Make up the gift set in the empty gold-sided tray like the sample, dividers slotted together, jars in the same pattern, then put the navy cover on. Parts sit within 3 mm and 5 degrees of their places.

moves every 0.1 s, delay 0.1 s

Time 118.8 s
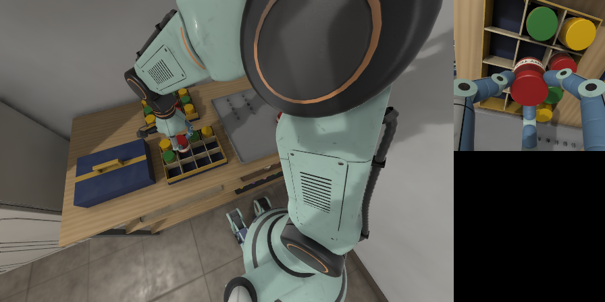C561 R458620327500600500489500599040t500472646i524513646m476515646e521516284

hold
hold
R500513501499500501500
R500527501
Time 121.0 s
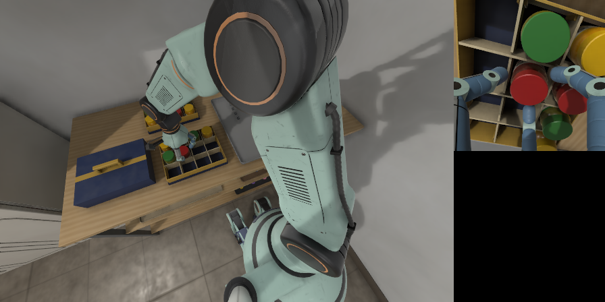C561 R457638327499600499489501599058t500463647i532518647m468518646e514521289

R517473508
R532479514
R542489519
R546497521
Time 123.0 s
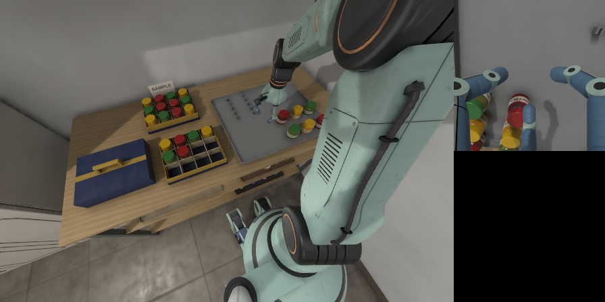C561 R551627367498600500489500599058t500463647i532518647m468518646e546515295

R545501520
R540502518
R531507514
R520512509
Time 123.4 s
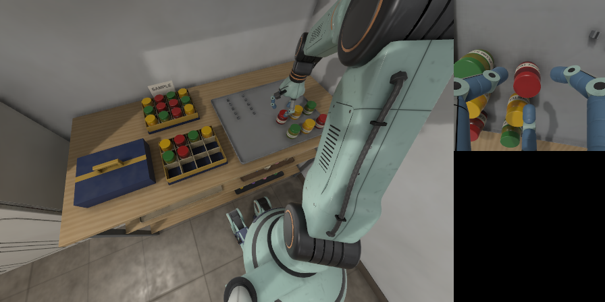C561 R568627374499600499489500599058t500463647i532518647m468518646e552520302

R510510505
hold
hold
hold
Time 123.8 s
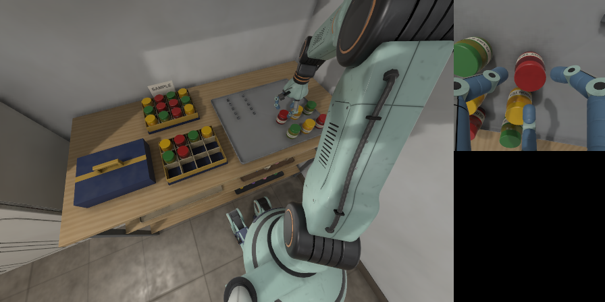C561 R573631377499600500489500599058t500463647i532518647m468518646e555522306

R500510500500500499500t500505500i495497500m504498501
R499519500
R499518500t500505500i495497500m504498500
R500512500501500500500t500505500i495497500m505497500
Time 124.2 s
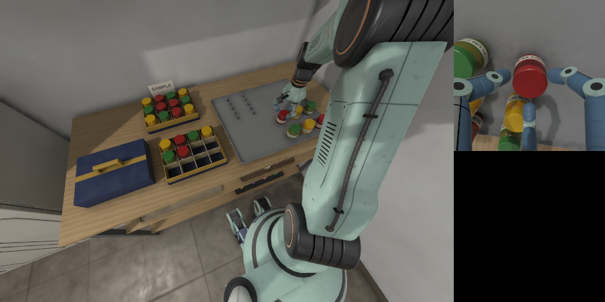C561 R573636377500600499489501599050t500467647i528516647m471517647e555524308

R500506500t500505500i495497500m505497500
Rt500505500i495497500m505497500
Rt500501499i498499499m502499499
Rt500506498i491495497m509495497
Rt500512496i484491493m516491493
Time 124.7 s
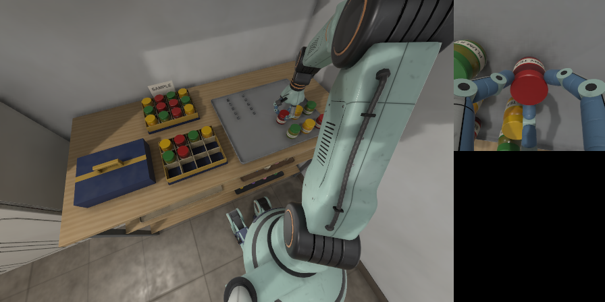C561 R573638377500600501489499599043t500471647i525514647m474515647e555525309

Rt500516494i480489490m520489490
hold
R500497500
R500485500m519490491
R499471500
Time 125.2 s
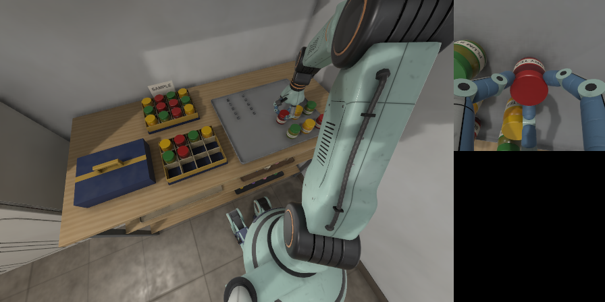C561 R573638377500600500489500599040t500472646i524513646m475514646e555524309

R495459498
R489456495
R474467489
R460482482
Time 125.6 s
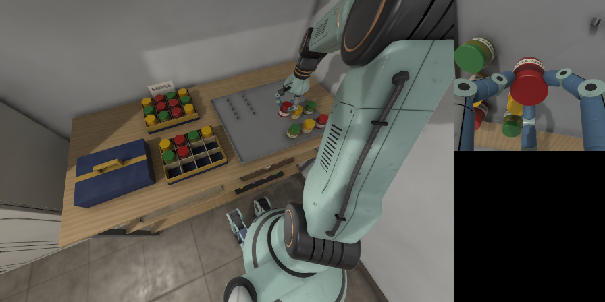C561 R571622376500600501489499599040t500472646i524513646m475514646e553519301

R453493478
R452498478
R452499478
R451499478
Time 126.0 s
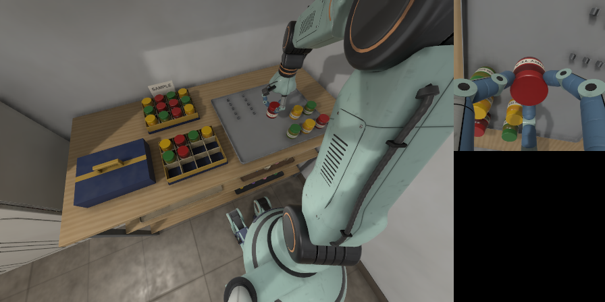C561 R552617368500600501489499599040t500472646i524513646m475514646e547514291

R451500478
R450500477
R452499478499500501500
R452500478
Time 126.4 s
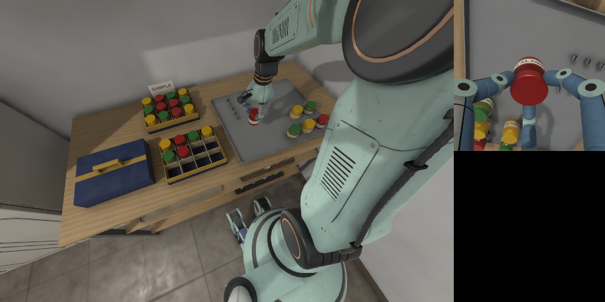C561 R530617358501600501489499599040t500472646i524513646m475514646e542511284

R451500478
R451500478
R450499478
R451499478
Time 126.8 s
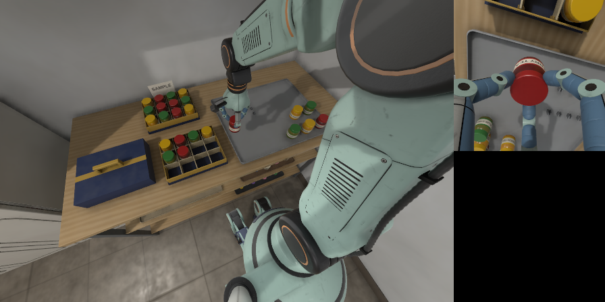C561 R509617349500600500489500599040t500472646i524513646m475514646e539510281

R450500478
R451500478
R454501479
R458502481
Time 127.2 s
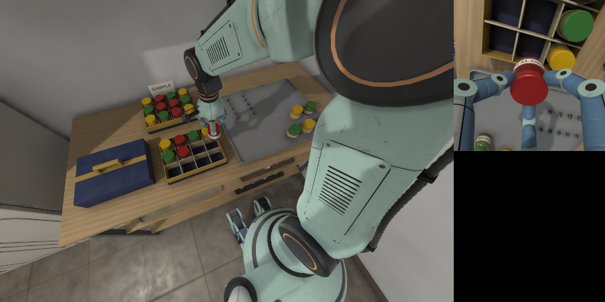C561 R488617339500600500489500599040t500472646i524513646m475514646e534511281

R468507486
R477511490
R488508494
hold
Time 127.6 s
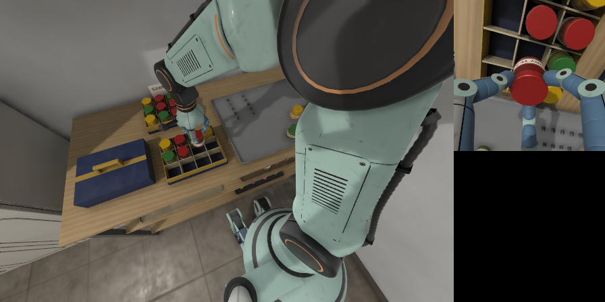C561 R473620333500600500489500599040t500472646i524513646m475514646e528513283

hold
hold
R500514501
R499528502499500500500
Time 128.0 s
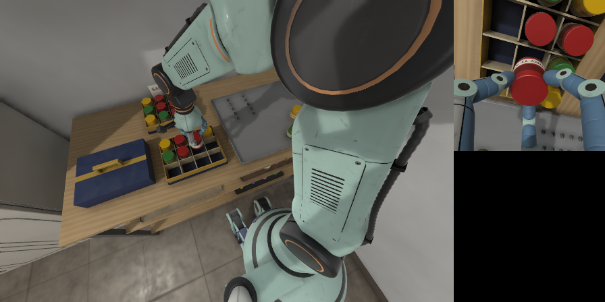C561 R472621332499600500489500599040t500472646i524513646m475514646e527513283

R500533501
R500532500
R500524499
R500515499
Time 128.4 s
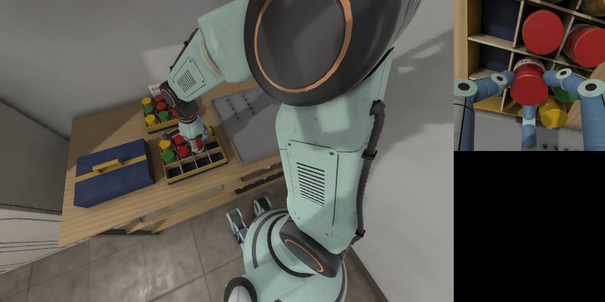C561 R472634333500600498489501599040t500472646i524513646m475514646e522517288

R500506500
hold
hold
hold
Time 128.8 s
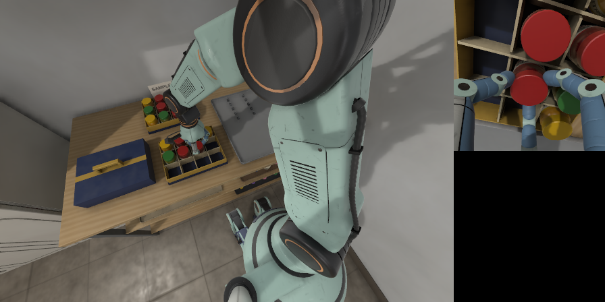C561 R472638333499600499489501599040t500472646i524513646m475514646e520519290

R500500500t500508497i490494496m510495496
Rt500501500i499500500m501500500
Rt500498500i502501500m498501500
Rt500496500i503502500m497502500
Rt500492500i507504500m494504500
Rt500492500i507504500m494504500
Rt500495500i505503500m496502500
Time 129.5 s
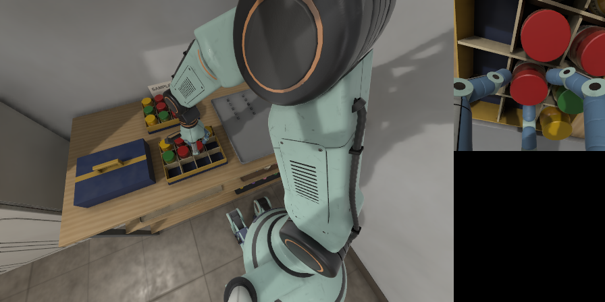C561 R472638333499600499489501599052t500466646i529516647m470517646e520519290

Rt500499500
R501492500
R502477500
R513471503
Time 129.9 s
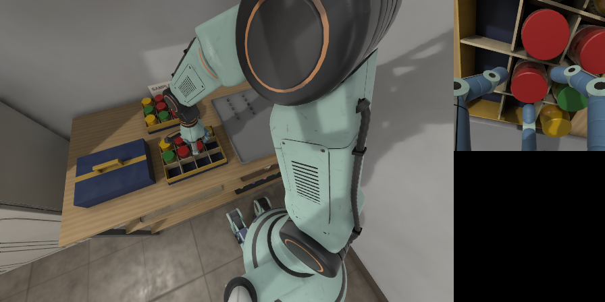C561 R472636333500600499489501599058t500463646i532518647m468518646e521518289

R531477507
R546486510
R553494511
R555499512
